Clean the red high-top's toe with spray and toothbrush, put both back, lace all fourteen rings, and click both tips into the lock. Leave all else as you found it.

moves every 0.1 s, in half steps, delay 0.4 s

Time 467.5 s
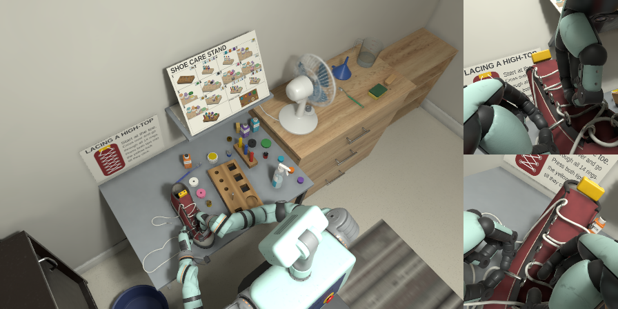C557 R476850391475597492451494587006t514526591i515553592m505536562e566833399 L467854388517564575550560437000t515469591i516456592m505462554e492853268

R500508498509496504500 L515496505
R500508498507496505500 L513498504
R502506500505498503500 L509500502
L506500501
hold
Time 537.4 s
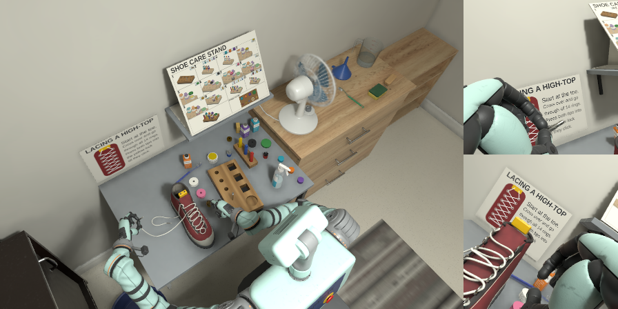C557 R492834403450583525446448566007t515526590i515553592m506537562e589841405 L426798376535567565553543427000t514469591i516456592m505463556e460834296

R473494499530496521500e479474520 L526552517497502505500
R473494499530496521500e475474517 L528552517499500504500
R471494499529496521500 L528552517499500504500
R470496502526496517500 L528550519
R470502502523496514500 L533550522498500502500e525510515
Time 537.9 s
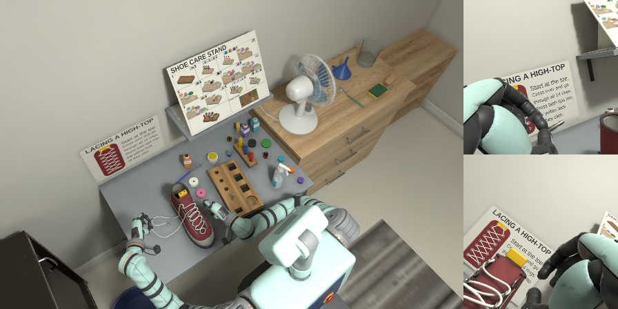C557 R482831404435561544457422545007t515526590i515553592m506537562e587836410 L433813381533570563551544426000t514469591i516456592m505463556e471843298

R467514500514496509500 L541550535498500502500e510506500
R465524501 L549550541e506504499
R464528501500500500500 L552550545e507502505
R466528503 L552548545e504498511
R475526509 L543538532e496496511
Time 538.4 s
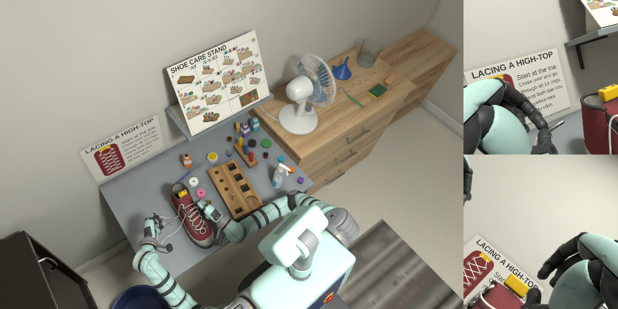C557 R473830405425538554470407523007t515526590i515553592m506537562e581833411 L441828388531572562549544425000t514469591i516456592m505463556e482849299

R486528513 L532524520t501497498i501504498
R501522504 L520514510
R511518492 L513508506m500500499
R512518488t499498501 L511506504i500503499e487492519
R509516486498500500500 L509504504t500497499m500499500e480490514
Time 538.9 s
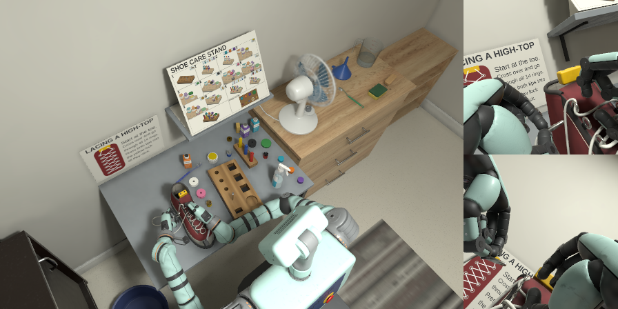C557 R463837407425536555471407522007t515526590i515553592m506537562e573832407 L453840399530572562549544425000t514469591i516456592m505463556e486852295

R506504489493502497500t499497501 L507502503m500500501e476488513
R505490493486502492500 L506502501e476488513
R505482493482502491500t500497501 L508500500
R506482491484504493500t500499500 L508500500
R505490493491502496500t500501500
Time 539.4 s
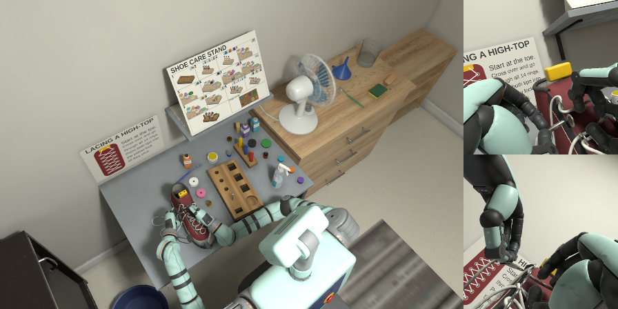C557 R465841405425538554470407524005t515528590i515553592m506537562e574834405 L456842401530572562549544425000t514469590i516456592m505463556e487852295

hold
hold
hold
hold
R504500499
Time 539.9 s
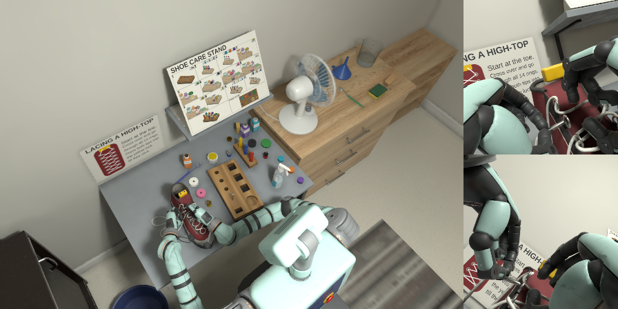C557 R465838404429549550465413535007t514525591i515553592m506537562e574835405 L457842402530572562549544425000t514469591i516456592m505463556e486852294

L502500500
hold
hold
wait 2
R504498497489502494500 L505500495505500505500
R502498500478504490500e484490499 L507500495508498511500
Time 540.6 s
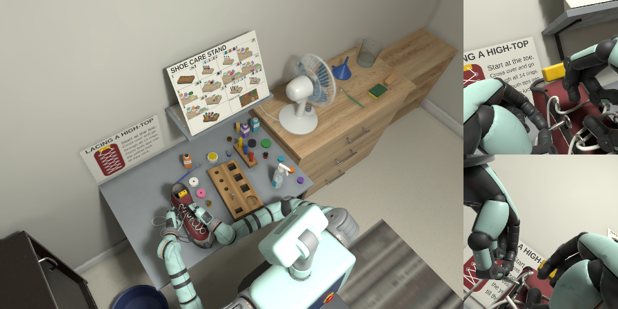C557 R465838404429549550465413535006t514526591i515553592m506537562e574835405 L456842402531572562549544425000t514469591i516456592m505463556e486852295

R498502500478504490500 L512500500506498509500
R496508501484504493500 L517498505
R496510501487504494500 L518498507
R494508503489502494500 L518498507e483492520
R498506500493500495500 L513498502e479490516
L506498499
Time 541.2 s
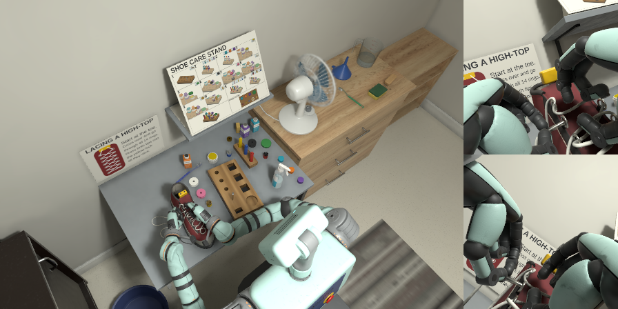C557 R465839405434560545461421548006t514526591i515553592m506537562e573835404 L458842402526571566547550427000t514469591i516456592m505463556e488853294

hold
hold
Rt500504500i500495500
hold
Rt500504500i500495500
Rt500503500i501495500
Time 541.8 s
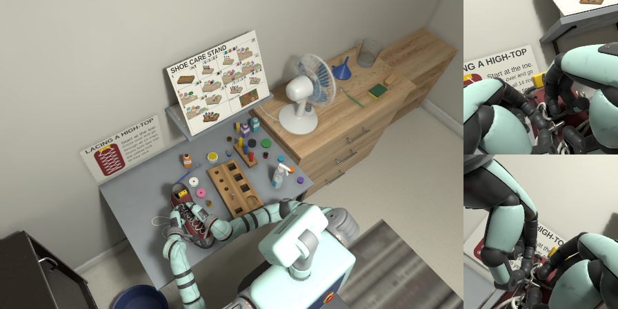C557 R464840405436565541459426554006t514526591i515553592m506537562e572835402 L460841403526571566547550427000t514469591i516456592m505463556e488853294

Rt500503500i501495500
Rt500503500i501495500
Rt500504500i500495499
Rt500500499i500498499
Rt501503498i501496498m500500499
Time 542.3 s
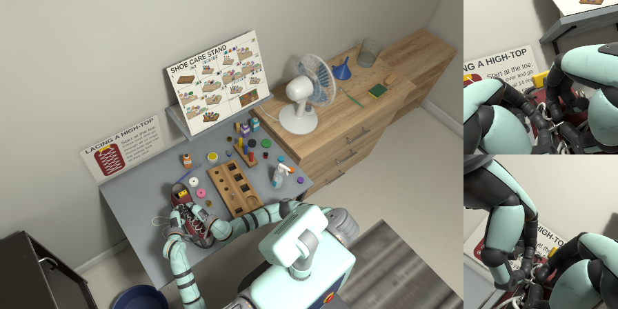C557 R464840405436565541459426554000t514531591i516546592m506537562e572835402 L460841403526571566547550427000t514469591i516456592m505463556e488853294

Ri501496497m500500497
Rt501504498
Rm500500497
Rm500500497
hold
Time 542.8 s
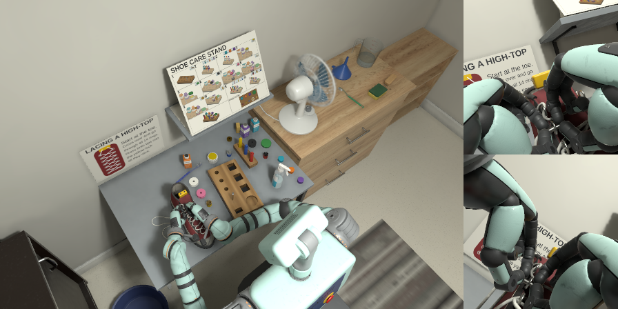C557 R464840405436565541459426554000t515532591i516544592m506537562e572835402 L460841403526571566547550427000t514469591i516456592m505463556e488853294

Ri501496498m500500498
Rm500500498 Lt500499500i500502499
Rt500505498 Lt501500500i500501500
Lt500501500i500499500
Ri500495497 Lt500502500i500498500
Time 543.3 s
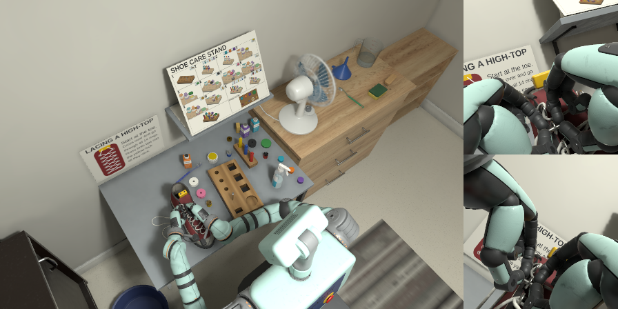C557 R464840405436565541459426554000t515532591i516543592m506537557e572835402 L460841403526571566547550427000t514469591i516456592m505463556e488853294

Lt500503500i500497500
Rm500500499 Lt500504500i499494500m500500501
Rt501505497 Lt500505500i499492500m500501503
Lt500502499i499494499m500500504
Lm500500504
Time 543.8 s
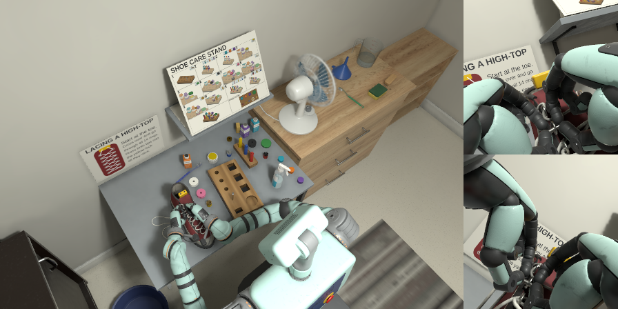C557 R464840405436565541459426554000t514532591i516544592m506537555e572835402 L460841403526571566547550427000t514470591i516455592m505463557e488853294

Lm500500502
R506500501502502500500 L503500495m500500502
R511500504503506495500 L504496491
R515500503503506495500 L502492487
R513500502502504498500 L499492484
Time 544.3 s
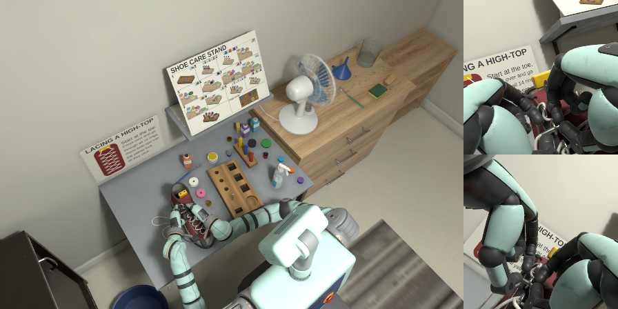C557 R464840405436565541459426554000t514532591i516543592m506537555e572835402 L460841403526571566547550427006t514474590i515447592m505464561e488853294

R511500502502502498500 L497492482
R511500502502502498500 L495492483
R510500500502502498500 L495494487
R506500499 L500496492
L504498497
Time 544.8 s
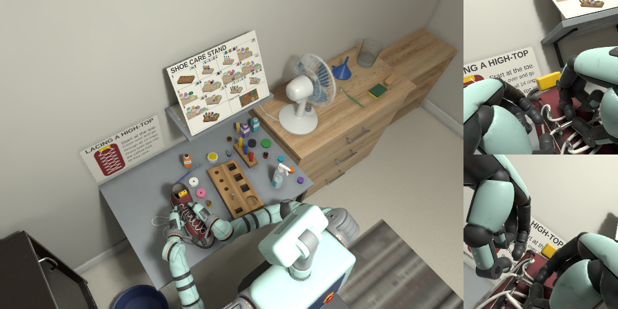C557 R466840407440566545459426554000t515532591i516543592m506537555e573836402 L459840400526571566547550427006t514474590i515447592m505464562e488853292

hold
hold
R510486498
R516474499e495484517
R517482503e498484521
R518496507502502500500e501488516
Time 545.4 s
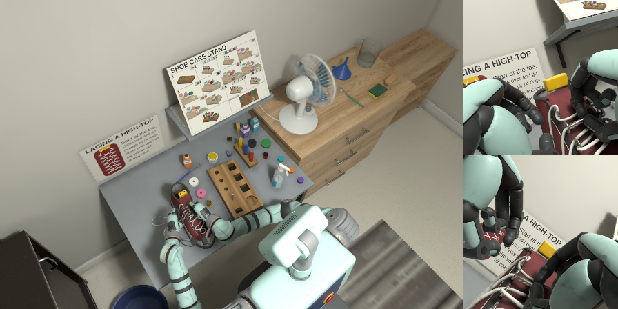C557 R467840407441567546459427554000t515532591i516543592m506537555e573836402 L458838398526571566547550427006t514474590i515447592m505464562e486852290

R518504509505508495500 L507494495
R518506507507510493500 L510488490500498502500
R513500502503498504500 L517484493498490513500
R506494497498482519500 L525478501496482523500e517502533
R504492497495476527500 L528476507495478527500e508498533
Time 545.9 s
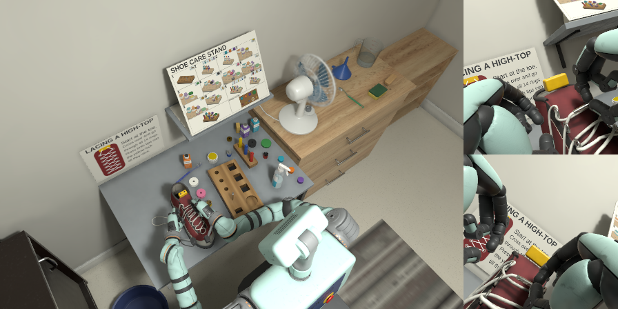C557 R470836408442567546459426554000t515532591i516543592m506537555e575836404 L458838398526571566547550427006t514474590i515447592m505464562e486852290

R504490499493474528500 L526478509495478527500e498496531
R502490498493474528500 L524480510497480525500e494494534
R500490498495474527500 L525482512498482521500e495494536
R499490496495474527500 L525484515498484519500e493492538
R499492496495476525500 L523486514498486519500e491490538
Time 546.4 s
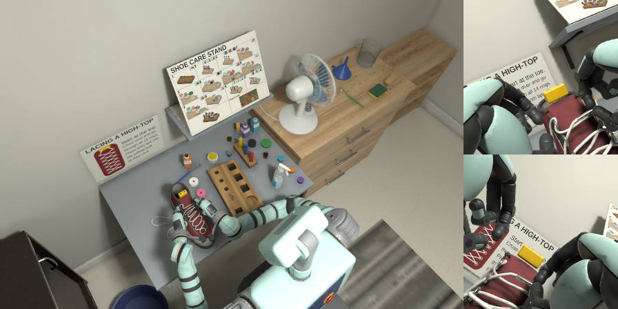C557 R472835409433560543463422551000t515532591i516543592m506537555e580835408 L462833398508575566548555432006t514474590i515447592m505464562e491854292

R500496498497486515500 L516492507498492513500e489490529
Le487492519
hold
R503500495500498500500
hold
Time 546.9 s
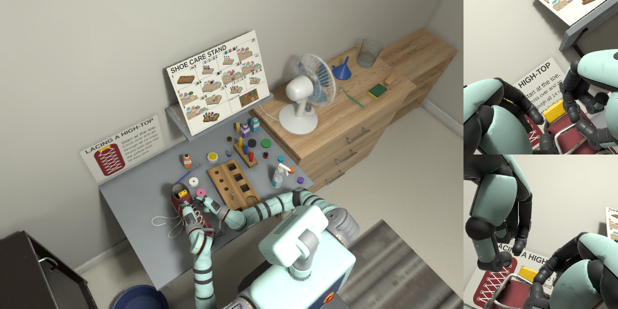C557 R470832409412542521471417548000t515532591i516543592m506537555e587832414 L467828402481576563547563438006t514474590i515447592m505464562e493854298

hold
hold
hold
hold
hold
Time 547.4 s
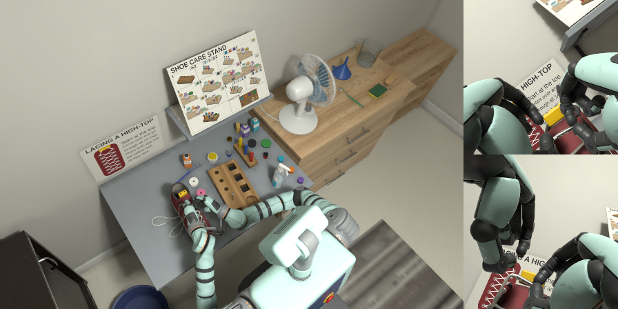C557 R470831409410541518472417547000t515532591i516543592m506537555e588831415 L467828402479575562546564439006t514474590i515447592m505464562e493854298

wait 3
L505508505e480490514
L507514513502500498500e474488515
L505516513e472488514
L502516510e472488514
L501510504e476490513
hold
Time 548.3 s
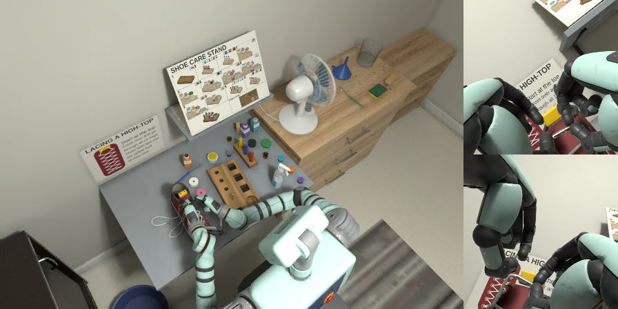C557 R471831409410541518472417547000t515532591i516543592m506537555e588831415 L468829403479575563547564439006t514474590i515447592m505464562e493854298

hold
Lt500498500i500503500
Lt501496500i501505500
hold
Lt500497500i500505500
Lt500498500i500505500
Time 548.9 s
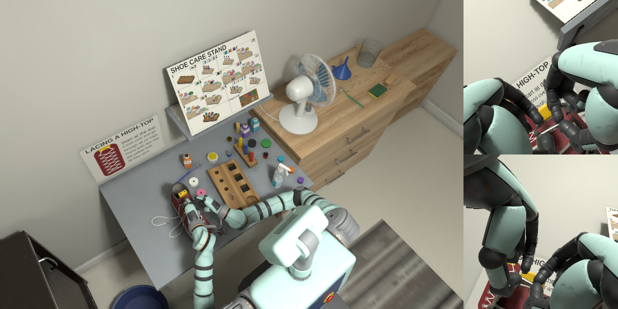C557 R471831409410541518472417547000t515532591i516543592m506537555e588831415 L467831405480575563547564439006t514474590i515447592m505464562e490853298

Lt500498501i501505500
Lt500497500i501505499
Lt500496500
Lt500500499i500501499
Lt500498498i500503498m500500499
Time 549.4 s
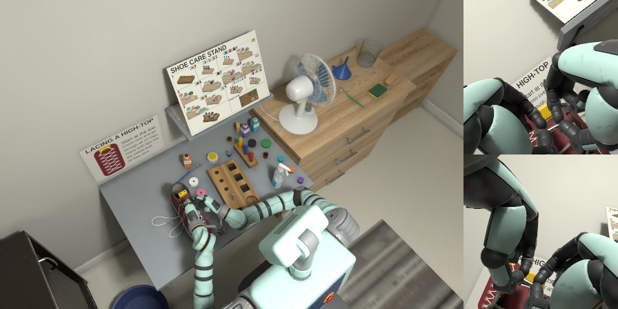C557 R470831409410541518472417547000t515532591i516543592m506537555e588831415 L467831405480575563547564439000t515470590i516454592m505464562e490853298

Lt501497497i501504497m500500497
hold
Lm500500497
Rt500504498i501496498 Li500504498m500500497
Rt500501499i500499499
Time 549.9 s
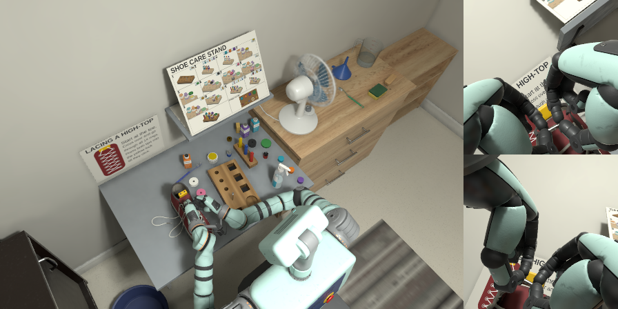C557 R470831409410541518472417547000t515532591i516543592m506537555e588831415 L467831405480575563547564439000t515469590i516456592m505464562e490853298

Rt500499500i500501500 Lm500500497
Rt500498500
Rt500497500i500502500
Rt500497500i499503500 Lt500496499m500499498
Rt500494500i499509500m500500503
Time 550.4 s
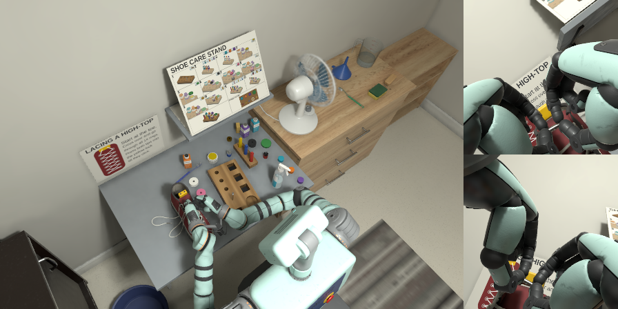C557 R471831409410541518472417547000t515532591i516543592m506537555e588831415 L467831405480575563547564439000t515469590i516456592m505464557e490853298

Rt500496500m500500505
Rt500498500m500500505
Rm500500505
R502502500 L502502500
R508506509502502502500 L499508504495498497500
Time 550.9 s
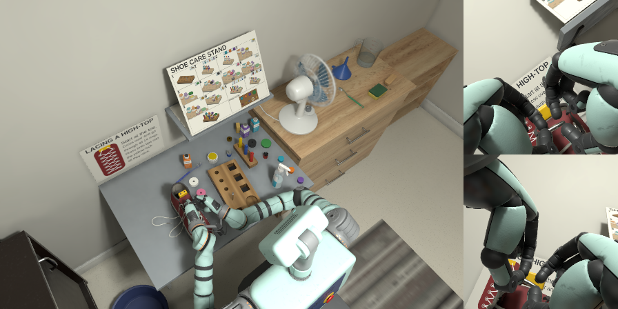C557 R471831409410541518472417547004t515527591i515550592m506537556e588831415 L467831405480575563547564439000t515469590i516456592m505463554e490853298

R512512520503502504500 L496512509488496492500e472482534
R511518524503500506500 L491520516483496487500e458474545
R509520523505500507500 L488524521481494485500e459470549
R505514515 L492514512486496491500e471476540
L500502502e482484524
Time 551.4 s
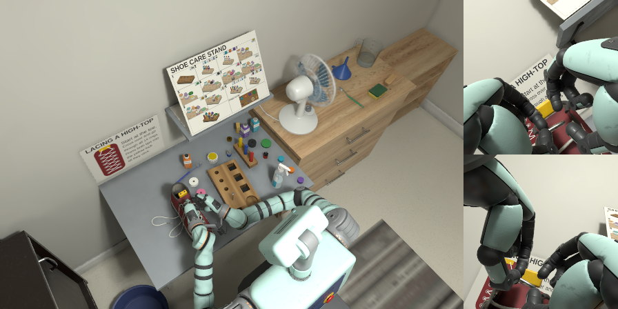C557 R471832410410540519473416547007t515526591i515553592m506537562e588832415 L467832406481577561549561438000t515469591i516456592m505463554e490853299

hold
hold
hold
hold
hold
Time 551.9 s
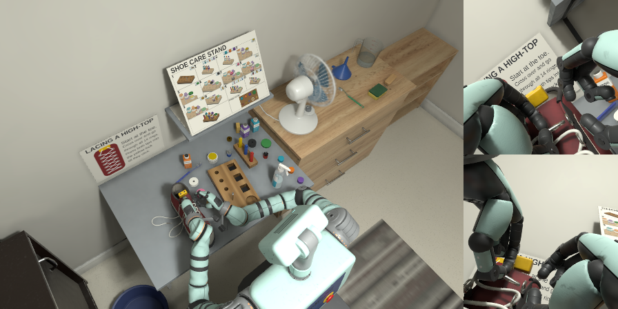C557 R472835415409536520476414545007t515526591i515553592m506537562e590832415 L465836410486585551556549433000t515469591i516456592m505463554e485849305

R501498496
hold
hold
hold
L504502497505502507500
R502500498498500498500 L506502497513504514500
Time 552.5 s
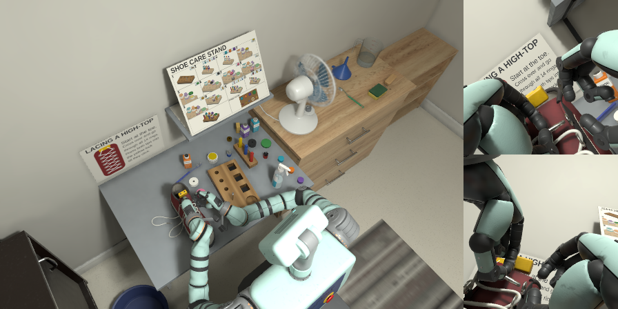C557 R472835415409536520476414545007t515526591i515553592m506537562e590832415 L465836410486585551556549433000t515469591i516456592m505463554e485849305

L506502497516506517500
R501500496498500498500 L506502497514506518500
R500502498498500498500 L506504501508504511500
R498504500498500498500 L509504506
R496506501 L512502508
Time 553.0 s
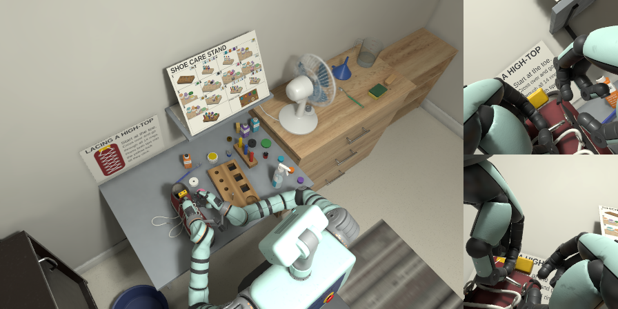C557 R472835415409537520475415546007t515526591i515553592m506537562e590832415 L465836410481580556551557436000t515469591i516456592m505463554e484850303

R496506501500498498500 L511502506
R498506500 L511502506
R498506500498500498500 L511502506
R500502498498500498500
R501500496 L504502499
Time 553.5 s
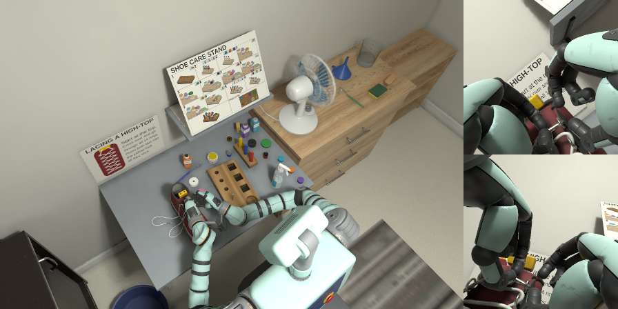C557 R471836415410539519474416547007t515526591i515553592m506537562e590832415 L466836411478576561545563437000t515469591i516456592m505463554e484850300

hold
hold
Rt500503500i500496500
Rt500505500i500494500
hold
Ri501494499
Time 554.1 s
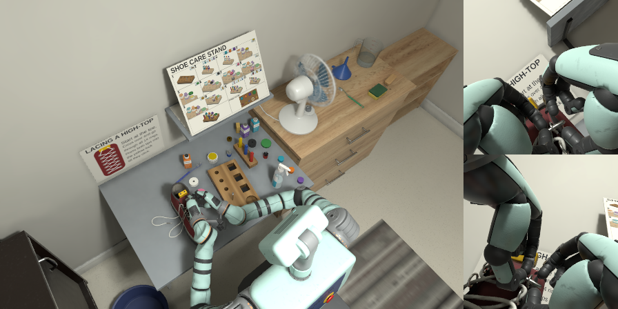C557 R470837416410540518473417548007t515526591i515553592m506537562e589832415 L468837413478576561546563437000t515469591i516456592m505463554e485850302

Rt500503500i501494499
Ri501495499
Rt500501500i500499500
Rt500501498i500499499
Rt501503497i501497498m500500497
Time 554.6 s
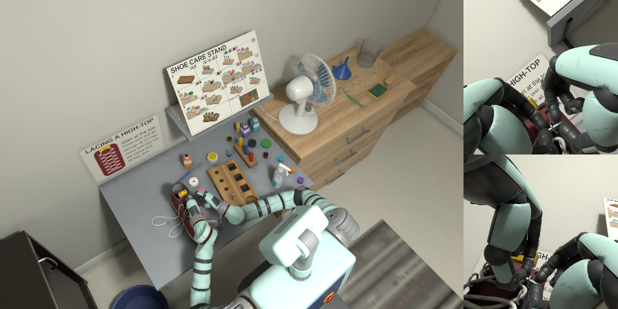C557 R470837416410540518473417548000t515531591i516546592m506537562e589832415 L468837413478576561546563437000t515469591i516456592m505463554e485850302

hold
Rt501503498i501496498
Rt500503499m500500497
hold
Rm500500497
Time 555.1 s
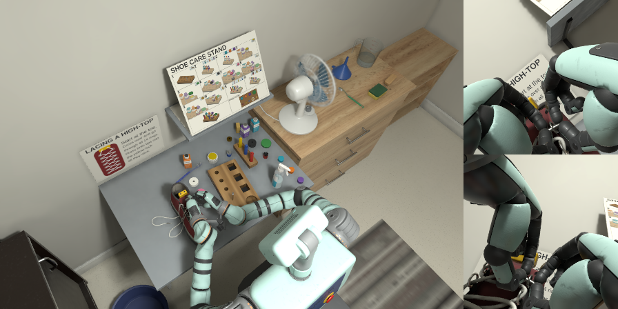C557 R470837416410540518473417548000t515532590i516544592m506537560e589832415 L468837413478576561546563437000t515469591i516457592m505463554e485850302

Rt500501500i500498499
Lm500500501
Rm500500501 Lt500499499i500499499m500501502
Rt500502499 Lt500503500i499493500m500500503
Lt500505500i499491500m500501507
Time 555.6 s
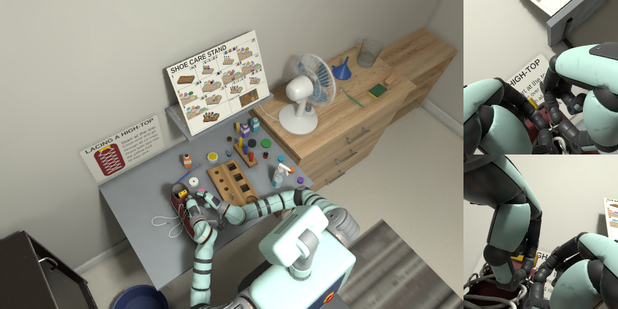C557 R470837416410540518473417548000t515532590i517544592m506537556e589832415 L468837413478576561546563437000t515469591i516457592m505463554e485850302

Lt500505500
Lm500500504
Lm500500502
Li500499500
R504500499502504498500 L503500495
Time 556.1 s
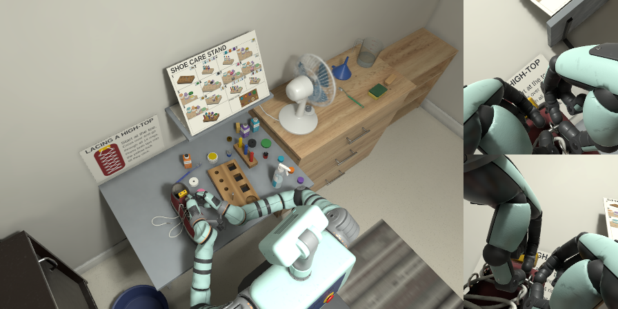C557 R470837416410540518473417548000t515532590i516544592m506537557e589832415 L468837413478576561546563437003t515472591i515450591m506464559e485850302

R511498502506510491500 L504496491
R515498503510514488500 L503490485
R513500504508512490500 L500486480
R511500502505508493500e485490505 L500486478
R508500500503506495500 L498486478
R506500501504506497500 L498490480
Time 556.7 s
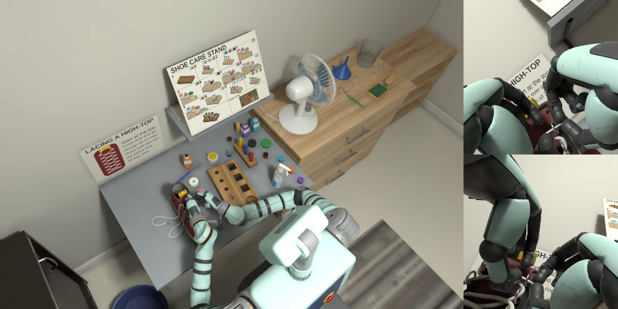C557 R471837417412543522471417547000t515532590i516544592m506537557e589832415 L468836412478576561546563437006t515474590i515447592m506464562e485850301

R506500499
L503500495
hold
hold
R506496511
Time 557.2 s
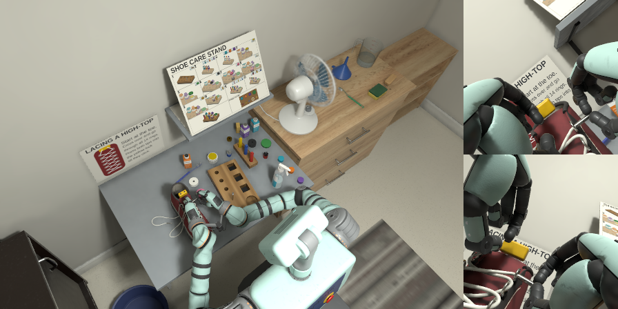C557 R473837418417547532470416545000t515532590i516544592m506537557e589832415 L467832407478576561545563437006t515474590i515447592m506464562e484851298

R512494522
R516496519
R516500511502500498500
R515500501505506493500
R513498493508512490500 L504500499502500500500
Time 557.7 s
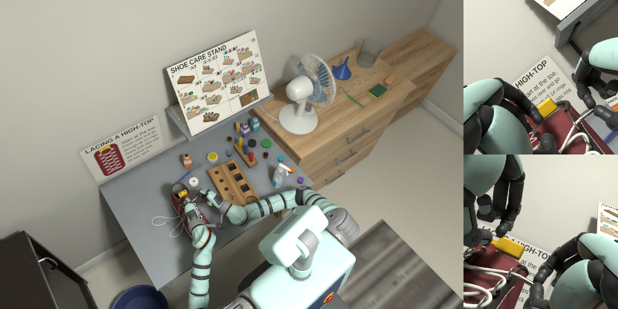C557 R474837420418547532470416545000t515532590i516544592m506537557e590832416 L467832406478576561546563437006t515474590i515447592m506464562e484851298

R508496490508516490500 L506496501507508493500
R504492491508516490500e470498494 L511494502511518486500
R504490491510514490500 L511494502513522483500
R504490491510514490500 L511494504513522481500
R504492491510516490500 L513492506513522481500
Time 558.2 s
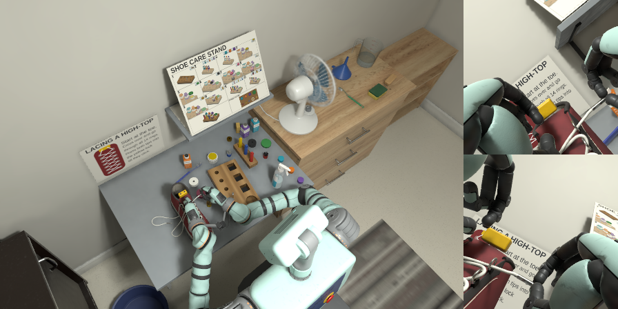C557 R478836423422550539468416544000t515532590i516544592m506537557e593831417 L467832407479576562546564438006t515474590i515447592m506464562e485851298

R505492493511516492500 L513494506513522481500
R504490491512518489500 L515500513513522481500
R504490489512520488500 L516504521515522483500
R506490491513522485500 L517506525515522483500
R506488491514520487500 L515506524513520483500
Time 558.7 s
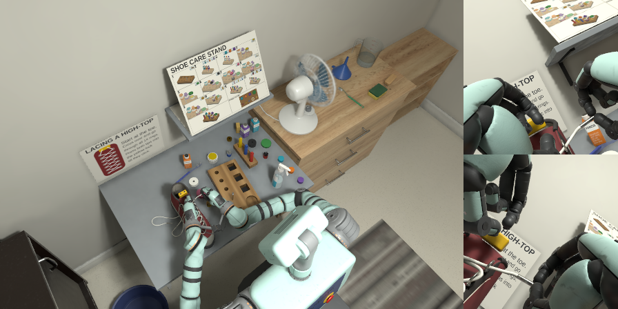C557 R479834422434552554466415541000t515532590i516544592m506537557e589833414 L471830409505569572544564437006t515474590i515447592m506464562e477848294

R503494493509512492500e471490496 L511504514508512488500
R503500495
R504500497
hold
hold
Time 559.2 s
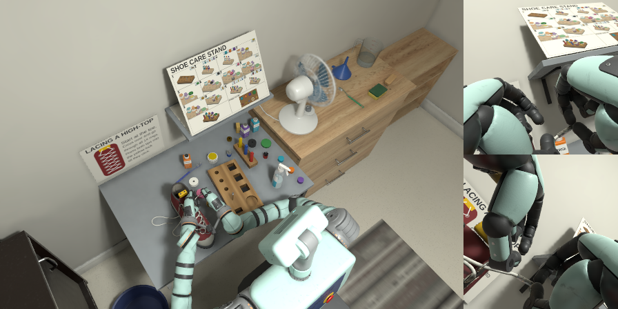C557 R481830420452552571464415538000t515532590i516544592m506537557e582836407 L474830415529557577542565436006t515474590i515447592m506464562e470843294

hold
L506502499
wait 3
L511506506503508495500
L515510513505514493500
L511510514503510493500
L511508512502506498500
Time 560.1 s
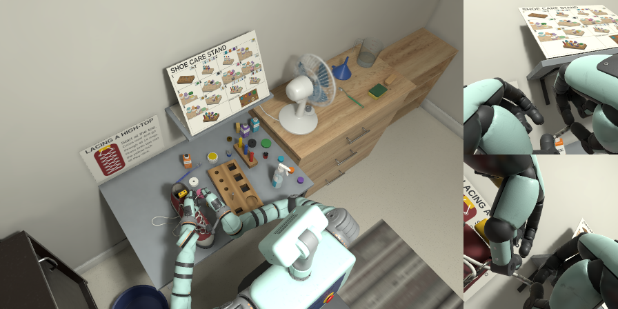C557 R481830420453552571463415538000t515532590i516544592m506537557e581836407 L474830415530556577543564436006t515474590i515447592m506464562e469843294

L511506506
hold
hold
hold
Lt500497500i500503500
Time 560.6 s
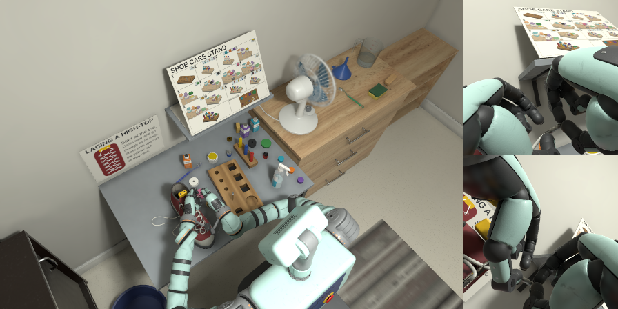C557 R481830420453552571463415538000t515532590i516544592m506537557e581836407 L476832419538553576540564435006t515474590i515447592m506464562e466839296

Lt500495500i500505500
hold
Li501505500
Lt500498500i501505500
Lt500498500i501505500
Lt500497500i500504500
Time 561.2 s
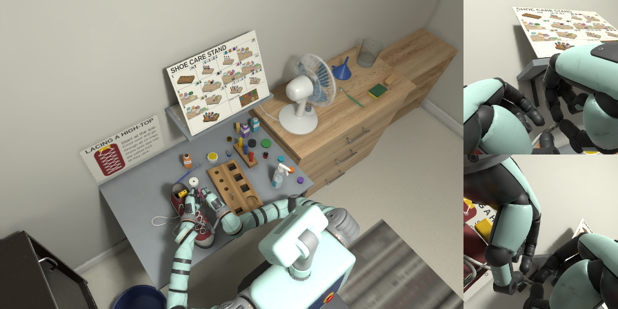C557 R481830420453552571463415538000t515532590i516544592m506537557e581836407 L477832419538553576540565435002t515471590i515450592m506464562e466839296

Lt500496500
Lt500500499i500501499
Lt501498498i501504497m500500499
Lt501497497m500500497
Lt500496498i501505498
